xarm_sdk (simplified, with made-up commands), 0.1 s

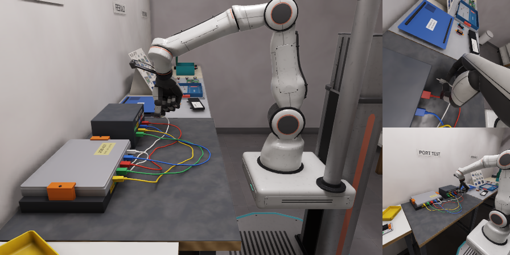R 531 -159 48, 13 21 -97, -21 -95 -23, 0, tips 25 54 154, 26 80 156, 9 64 89, -14 61 79, -31 60 72. Base. Camera 404 935 417, 0 -94 -35, -100 0 0
arm.set_servo_cartesian([531.4, -159.0, 47.8, -166.7, -4.5, -13.3])
arm.set_gripper_position(0)
arm.move_thumb(24.8, 53.6, 153.8)
arm.move_index(25.9, 80.3, 155.8)
arm.move_middle(9.4, 64.5, 88.8)
arm.move_ring(-14.0, 61.2, 79.4)
arm.move_little(-31.1, 59.8, 72.3)
base.move(0.0, 0.0, 0.0)

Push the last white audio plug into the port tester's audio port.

arm.set_servo_cartesian([541.0, -152.4, 40.4, -166.0, -5.9, -7.9])
arm.move_thumb(25.9, 65.5, 148.5)
arm.move_index(28.0, 68.3, 149.5)
arm.move_middle(9.4, 64.5, 88.7)
arm.move_ring(-14.2, 61.6, 79.1)
arm.move_little(-30.5, 59.7, 72.3)
base.move(0.2, 0.2, 0.0)
